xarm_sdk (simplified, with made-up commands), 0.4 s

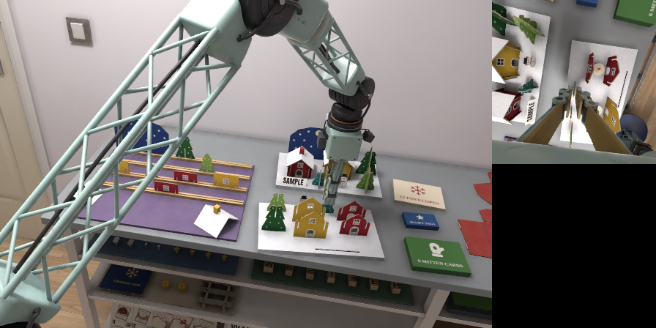R 758 -504 78, 0 0 -100, -99 -13 0, 10. Camera -255 -398 857, 81 12 -57, 18 -98 5
arm.set_servo_cartesian([757.6, -503.6, 77.7, 179.9, -0.1, -82.4])
arm.set_gripper_position(49)

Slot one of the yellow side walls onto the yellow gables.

arm.set_servo_cartesian([764.5, -448.2, 135.1, 179.7, 0.0, -83.4])
arm.set_gripper_position(106)
